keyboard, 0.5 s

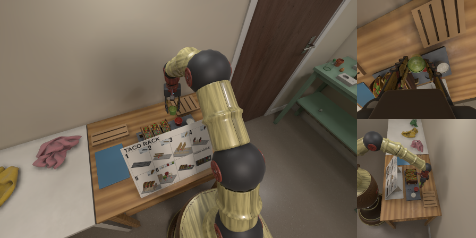R -34 768 649, -1 100 -4, 100 1 6, 49. Base. Camera 888, 0 80 60, 100 0 0

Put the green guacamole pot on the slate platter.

> d53 f10 s84 k3 e7 x6
